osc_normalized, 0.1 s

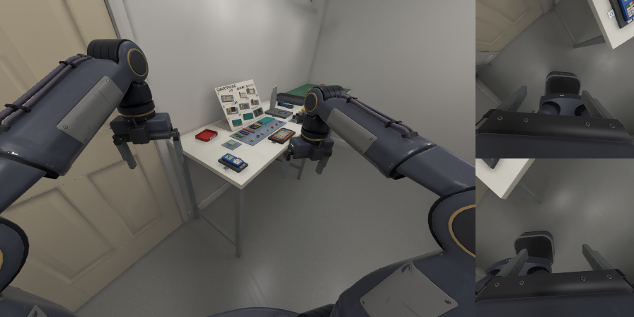R 404 -288 162, 0 0 -100, 0 -100 0, 110. L 424 136 247, 0 0 -100, 0 -100 0, 110. Base. Camera 57 -17 497, 80 -14 -59, -17 -98 0

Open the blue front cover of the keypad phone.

[0.002, 0.000, -0.001, 0.000, 0.000, 0.000, -1.00, 0.003, 0.000, -0.001, 0.000, 0.000, 0.000, -1.00, 0.071, 0.094, -0.062]
